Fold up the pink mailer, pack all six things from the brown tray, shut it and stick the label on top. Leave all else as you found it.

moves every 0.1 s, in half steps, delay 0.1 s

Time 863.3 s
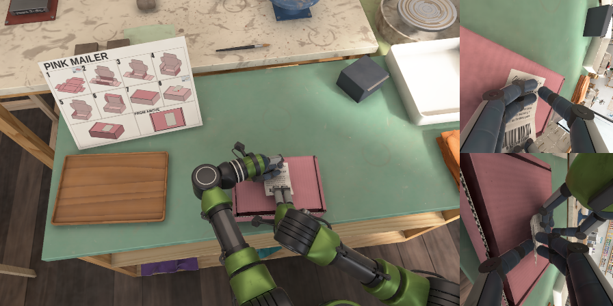C564 R525716323496557582497418557003t500488646i512508646m488508646e603690253 L524719345564571530564430530001t500511645i512493645m488494645e512675246

R502496486t500494499m500507500 Lm500486504
R503496479t500495499 Li500488504m500485504
R502494472
R504494464t500499499i500501500 Li500488504m500486504
R503496461 Li500488504m500487504
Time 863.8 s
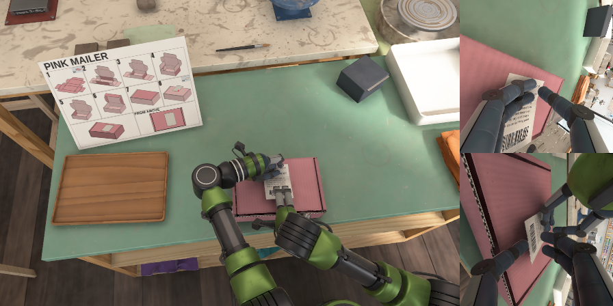C564 R525715321496557582498418557018t500480646i512515646m488515646e603691252 L524719345564571530565430530003t500511645i512491646m488490646e513675246

R506494459500500500500t500502499
R521488457511500501500t500503500
R537480447520500501500
R555472445526500501500 Li500489502
R566470450529502500500
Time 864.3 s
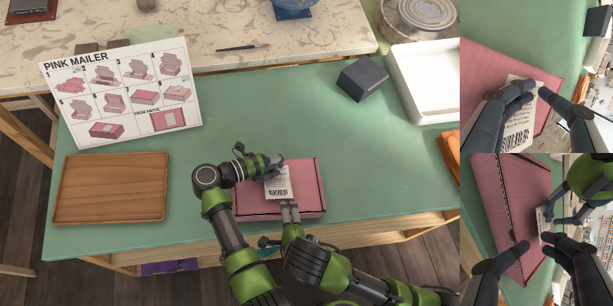C564 R529713310495551586497414551016t500482645i512515646m488515647e608693247 L524719345564571530565430530004t500511645i512490647m488489647e512675246

R576472466526500501500t500501500 Lm500489502
R582476482524500501500
R587478491522500500500
R585480494522502500500
R573482495520502501500 Lm500489503
